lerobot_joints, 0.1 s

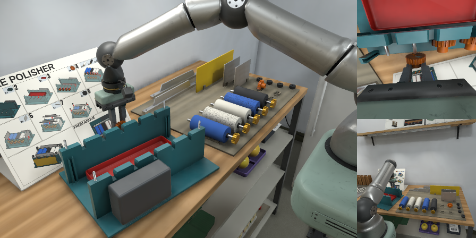R joints 0 65 38 63 -38 64 -131, 680 207 906, 1 0 -100, 20 98 0, 21. Torso joints 573. Base. Camera 35 725 1408, 53 -67 -52, -79 -61 0
{"j1.pos": 0.4, "j2.pos": 64.7, "j3.pos": 38.2, "j4.pos": 62.8, "j5.pos": -38.4, "j6.pos": 63.8, "j7.pos": -131.4, "grip.pos": 19, "t1.pos": 573.3, "forward.pos": 0.0, "left.pos": 0.0, "turn_left.pos": 0.0}

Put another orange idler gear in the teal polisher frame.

{"j1.pos": 0.3, "j2.pos": 64.5, "j3.pos": 38.1, "j4.pos": 63.1, "j5.pos": -38.4, "j6.pos": 64.1, "j7.pos": -131.2, "grip.pos": 10, "t1.pos": 573.3, "forward.pos": 0.0, "left.pos": 0.0, "turn_left.pos": 0.0}
